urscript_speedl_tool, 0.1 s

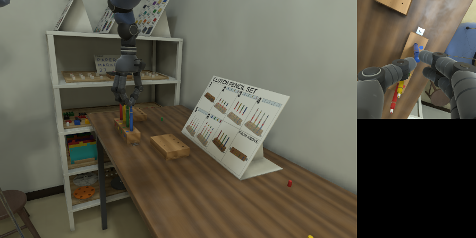R -183 240 914, 2 100 -5, -66 -3 -75, 6, tips 0 -12 177, 15 12 178, -15 22 178. Base. Camera 412, 2 32 95, 100 -5 0

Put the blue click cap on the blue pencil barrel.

speedl(in_tool([-0.002, 0.000, 0.010, 0.00, 0.00, 0.00]), a=5)
rq_move(245)
set_thumb([0.000, -0.016, 0.001])
set_index([0.000, 0.030, 0.017])
set_middle([0.000, 0.000, 0.000])
set_base([0.000, 0.000, 0.00])
